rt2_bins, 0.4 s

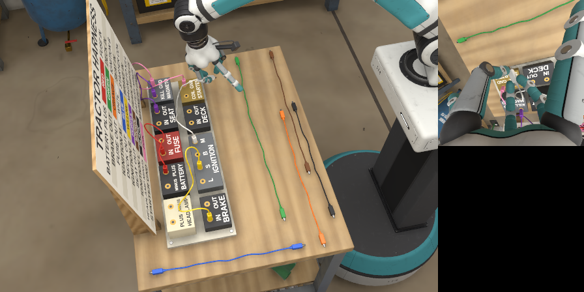R 634 -183 147, -18 -6 -98, 92 33 -20, 20, tips 0 -17 146, 113 -37 129, 12 14 147, -12 14 147, -113 -37 129. Base. Camera 731 747 1171, -6 -55 -84, -98 18 -5

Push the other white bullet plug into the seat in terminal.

0 191 165 153 145 80 104 247 128 128 128 128 128 128 127 129 128 129 129 128 128 128 128 128 128 128
